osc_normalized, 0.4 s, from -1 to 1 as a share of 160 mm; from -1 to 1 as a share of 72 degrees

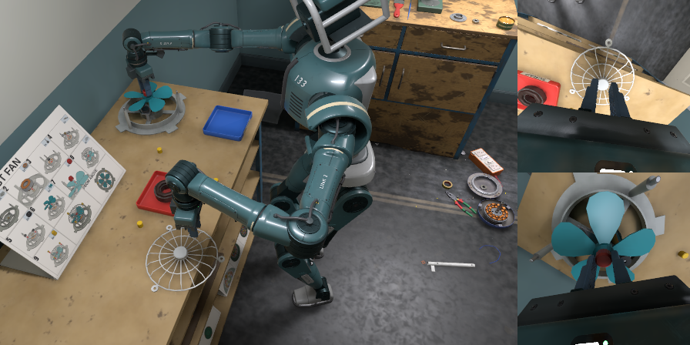R 638 -292 111, 0 -1 -100, -59 81 -1, 27. L 428 366 149, 0 0 -100, 20 98 0, 20. Base. Camera 286 989 1065, -3 -66 -75, -100 7 -2

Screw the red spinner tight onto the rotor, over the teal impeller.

[0.000, -0.004, -0.002, 0.001, -0.001, -0.028, 0.24, 0.000, 0.000, 0.000, 0.000, 0.000, 0.000, 0.64, 0.000, 0.000, 0.000]
